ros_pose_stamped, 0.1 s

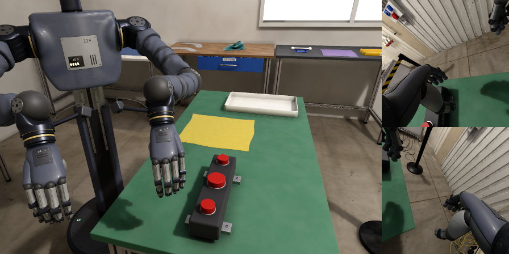R 664 -126 138, 1 0 -100, 100 2 1, 60, tips 15 9 125, 21 84 126, 4 84 125, -12 85 122, -27 86 109. L 691 92 138, 1 0 -100, -97 25 -1, 60, tips 15 -9 124, 21 -85 126, 4 -84 126, -12 -85 122, -27 -86 109. Base. Camera 1182 -48 542, -81 37 -46, 42 91 -3
right_pose: {position: {x: 0.6642, y: -0.1258, z: 0.1378}, orientation: {x: 0.699, y: 0.716, z: 0.003, w: 0.003}}
right_gripper: {position: 0.0596}
right_thumb: {thumb_x: 0.0149, thumb_y: 0.0095, thumb_z: 0.1247}
right_index: {index_x: 0.0210, index_y: 0.0837, index_z: 0.1257}
right_middle: {middle_x: 0.0041, middle_y: 0.0845, middle_z: 0.1254}
right_ring: {ring_x: -0.0124, ring_y: 0.0852, ring_z: 0.1217}
right_little: {little_x: -0.0275, little_y: 0.0864, little_z: 0.1090}
left_pose: {position: {x: 0.6905, y: 0.0915, z: 0.1384}, orientation: {x: -0.611, y: 0.791, z: -0.004, w: 0.004}}
left_gripper: {position: 0.0602}
left_thumb: {thumb_x: 0.0148, thumb_y: -0.0094, thumb_z: 0.1243}
left_index: {index_x: 0.0215, index_y: -0.0847, index_z: 0.1257}
left_middle: {middle_x: 0.0045, middle_y: -0.0845, middle_z: 0.1256}
left_ring: {ring_x: -0.0122, ring_y: -0.0846, ring_z: 0.1217}
left_little: {little_x: -0.0273, little_y: -0.0863, little_z: 0.1087}
base: {forward: 0.0000, left: 0.0000, turn_left: 0.000}

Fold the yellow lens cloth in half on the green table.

right_pose: {position: {x: 0.6639, y: -0.1259, z: 0.1377}, orientation: {x: 0.699, y: 0.715, z: 0.002, w: 0.003}}
right_gripper: {position: 0.0597}
right_thumb: {thumb_x: 0.0146, thumb_y: 0.0094, thumb_z: 0.1247}
right_index: {index_x: 0.0210, index_y: 0.0839, index_z: 0.1257}
right_middle: {middle_x: 0.0040, middle_y: 0.0837, middle_z: 0.1254}
left_pose: {position: {x: 0.6904, y: 0.0916, z: 0.1385}, orientation: {x: -0.611, y: 0.791, z: -0.004, w: 0.004}}
left_gripper: {position: 0.0604}
left_thumb: {thumb_x: 0.0149, thumb_y: -0.0093, thumb_z: 0.1243}
left_index: {index_x: 0.0215, index_y: -0.0849, index_z: 0.1257}
left_middle: {middle_x: 0.0045, middle_y: -0.0846, middle_z: 0.1256}
left_ring: {ring_x: -0.0122, ring_y: -0.0844, ring_z: 0.1217}
left_little: {little_x: -0.0270, little_y: -0.0859, little_z: 0.1092}
base: {forward: -0.0010, left: 0.0000, turn_left: 0.008}
